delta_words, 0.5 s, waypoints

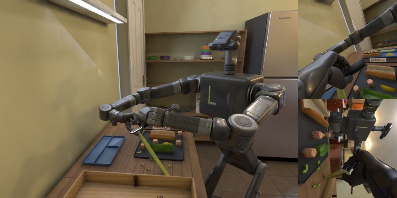R -59 407 873, 48 51 -71, 88 -33 35, 8, tips 15 33 124, 23 55 125, 6 55 126, -10 43 56, -22 42 51. L 0 356 877, 5 81 59, 47 50 -73, 19, tips 15 -30 123, 21 -65 126, 4 -64 125, -11 -63 122, -24 -50 105. Base. Camera 1404, 0 26 97, 100 2 0

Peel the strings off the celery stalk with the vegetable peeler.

R right 0 tipaway 0 close 8t499512496i499497499m500495498r500500500l500500500 L right 38 down 42 near 38 tipnear 1 close 15t501473489i499513496m500508497r500506498l499499501 B500500500
